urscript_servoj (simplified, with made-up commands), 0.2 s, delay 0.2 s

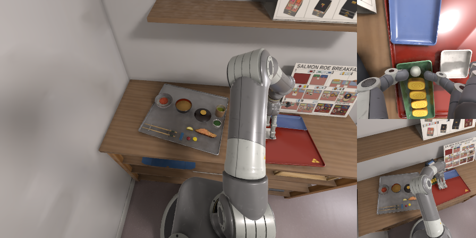R joints -13 52 -46 94 25 56 115, 616 -233 23, 1 -12 -99, -100 -5 0, 34, tips 0 -30 158, 30 124 157, 0 27 160, -30 125 157. Torso joints 748. Base. Camera 11 170 766, 56 11 -82, 19 -98 0
servoj([-0.2189, 0.9149, -0.8089, 1.6453, 0.4319, 0.9834, 2.0036])
rq_move(198)
set_thumb([0.000, -0.030, 0.158])
set_index([0.030, 0.124, 0.157])
set_middle([0.000, 0.027, 0.160])
set_ring([-0.030, 0.125, 0.157])
set_torso([0.748])
set_base([0.000, 0.000, 0.0000])

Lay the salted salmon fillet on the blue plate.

servoj([-0.2222, 0.8722, -0.8126, 1.6431, 0.3751, 1.0140, 2.0224])
rq_move(199)
set_thumb([0.000, -0.029, 0.158])
set_index([0.030, 0.125, 0.158])
set_ring([-0.030, 0.124, 0.157])
set_base([0.000, 0.000, 0.0001])
